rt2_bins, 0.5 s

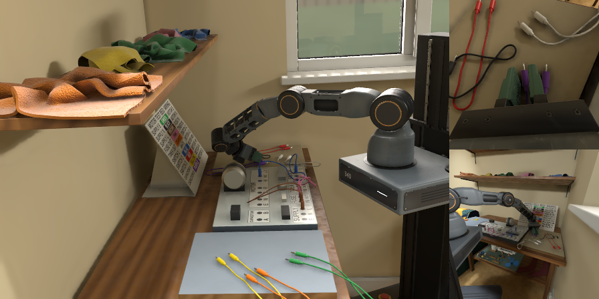R 297 -497 47, -83 -14 -54, -17 99 0, 17. Base. Camera 1025 1191 676, -32 -90 -31, -93 35 -6

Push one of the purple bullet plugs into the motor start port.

0 128 128 125 128 127 128 255 128 128 128
